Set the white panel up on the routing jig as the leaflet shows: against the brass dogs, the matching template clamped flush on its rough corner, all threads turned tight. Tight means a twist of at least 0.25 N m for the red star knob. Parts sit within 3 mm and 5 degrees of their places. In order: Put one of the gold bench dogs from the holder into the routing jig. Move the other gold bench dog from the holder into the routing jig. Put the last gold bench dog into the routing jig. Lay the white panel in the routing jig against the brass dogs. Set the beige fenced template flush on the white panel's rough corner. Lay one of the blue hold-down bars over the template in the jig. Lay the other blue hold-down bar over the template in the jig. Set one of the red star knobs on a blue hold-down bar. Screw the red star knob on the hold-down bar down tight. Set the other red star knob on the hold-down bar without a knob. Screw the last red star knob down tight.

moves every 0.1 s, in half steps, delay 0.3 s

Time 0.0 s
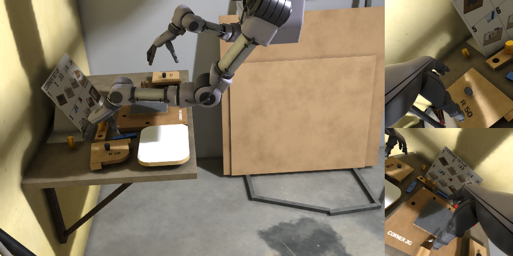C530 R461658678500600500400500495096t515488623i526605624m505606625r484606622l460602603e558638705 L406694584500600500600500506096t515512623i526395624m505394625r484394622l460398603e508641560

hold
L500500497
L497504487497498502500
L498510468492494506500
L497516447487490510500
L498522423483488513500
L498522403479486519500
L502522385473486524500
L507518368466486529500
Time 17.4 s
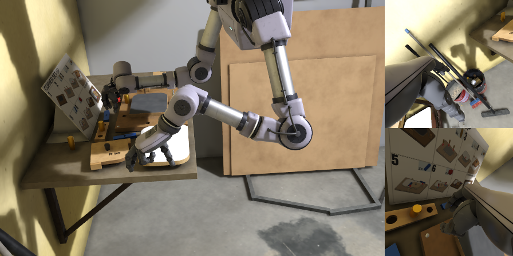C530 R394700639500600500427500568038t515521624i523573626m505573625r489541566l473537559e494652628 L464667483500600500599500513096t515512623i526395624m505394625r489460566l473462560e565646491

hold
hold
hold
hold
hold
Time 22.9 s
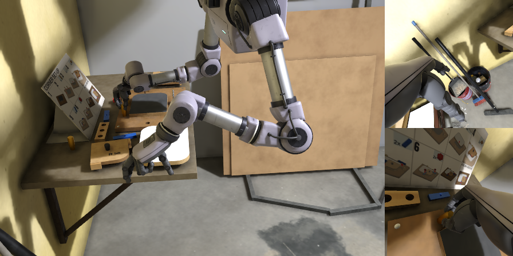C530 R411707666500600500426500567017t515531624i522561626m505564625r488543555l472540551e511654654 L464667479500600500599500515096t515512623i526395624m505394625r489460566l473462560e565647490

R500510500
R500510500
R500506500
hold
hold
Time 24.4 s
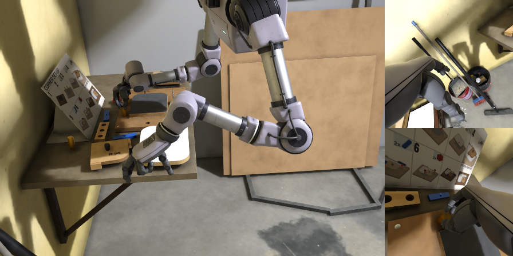C530 R411704666500600500426500567024t515527624i522565626m505567625r488543556l472540551e511653655 L464667480500600500599500515096t515512623i526395624m505394625r489460566l473462560e565647490

R472416464500478500500r500499505l500499504
R458430446499468498500r500500504l500499504
R442458426499454498500
R431482412500444500500
R426496401500438500500
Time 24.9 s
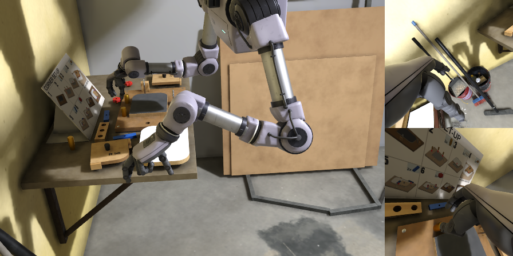C530 R405686659500600500416500554038t515520624i523573626m505574625r489540565l473538558e506653654 L465667480500600500599500515096t515512623i526395624m505394625r489460566l473462560e565647490

R424498399498438501500
R423500398498438501500
R422500396498436501500
R422502396497436500500
R425506404498438501500
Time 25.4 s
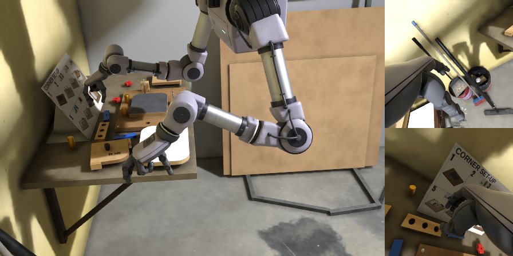C530 R386684634500600501400500503038t515520624i523573626m505574625r489540566l473538559e489652639 L465667480500600500599500515096t515512623i526395624m505394625r489460566l473462560e565647490

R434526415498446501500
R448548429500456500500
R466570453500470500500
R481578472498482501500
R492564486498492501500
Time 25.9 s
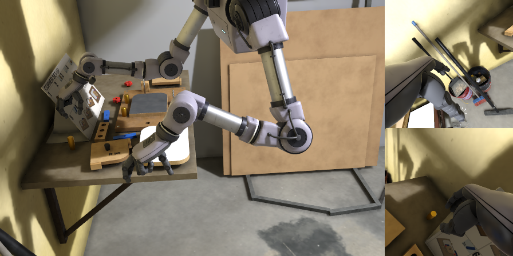C530 R368689610501600500411501453038t515520624i523573626m505574625r489540566l473538559e469641626 L464667479500600500599500515096t515512623i526395624m505394625r489460566l473462560e565647490

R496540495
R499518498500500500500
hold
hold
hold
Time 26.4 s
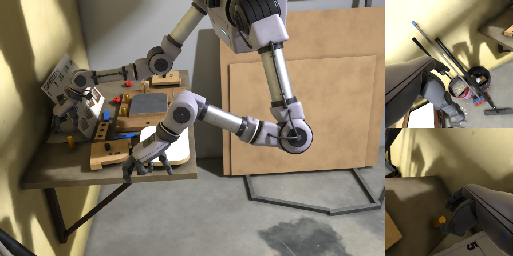C530 R365701606500600500416500446038t515520624i523573626m505574625r489540566l473538559e463637624 L465667479500600500599500515096t515512623i526395624m505394625r489460566l473462560e565647490

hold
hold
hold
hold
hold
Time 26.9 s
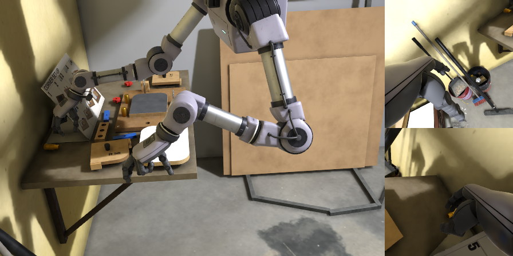C530 R365701606500600500416500446038t515520624i523573626m505574625r489540566l473538559e463637624 L465667479500600500599500515096t515512623i526395624m505394625r489460566l473462560e565647490

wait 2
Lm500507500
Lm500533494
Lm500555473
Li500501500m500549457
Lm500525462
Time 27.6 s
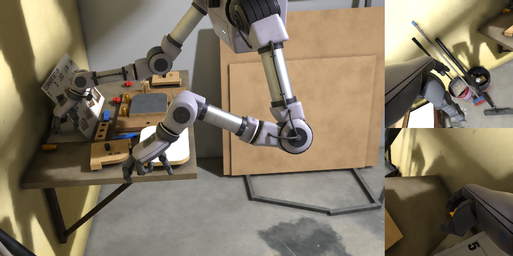C530 R365701606500600500416500446038t515520624i523573626m505574625r489540566l473538559e463637624 L465667479500600500599500515096t515512623i526395624m505407625r489460566l473462560e565647490

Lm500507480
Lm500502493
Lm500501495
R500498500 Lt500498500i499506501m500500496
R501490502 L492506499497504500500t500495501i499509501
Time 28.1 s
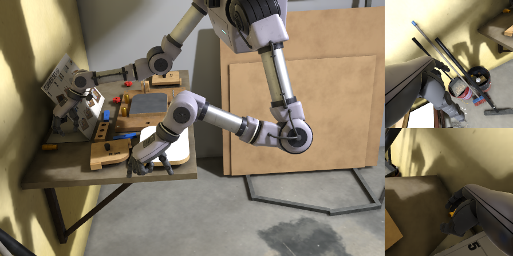C530 R365701606500600500416500446038t515520624i523573626m505574625r489540566l473538559e463637624 L465667479500600500599500515071t515512623i526396624m505456578r489460566l473462560e565647490

R505478504 L480516498493512501500t500492501i499511501
R515458509500502500500 L460534498484524502500t500491501i499510500
R528440516500504500500 L442550497475534504500t500490500i499510500
R551438529500506500500 L426564496468542507500t500490500i499510500
R569444537500508500500 L419570494466548511500t500490500i499510500
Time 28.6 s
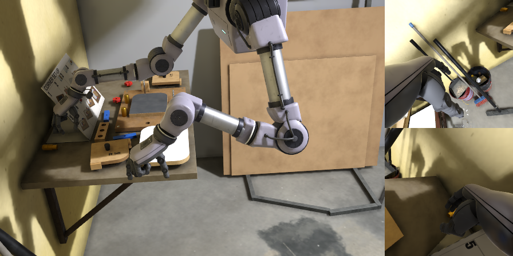C530 R367697606500600500416500446038t515520624i523573626m505574625r489540566l473538559e465639625 L460671479499600494600501506056t515504624i525409626m505456574r489460566l473462560e560650495

R589456543499510498500 L427566494469544512500t500489500i499511500
R597460546499510498500 L438556492473538514500t500489500i499511500
R600464551500510497500 L458538495481526512500t500490500i500505500
R600466551500512497500 L478522497491514507500t500491500i500504500
R599466550499512498500 Lt500499500i500505499
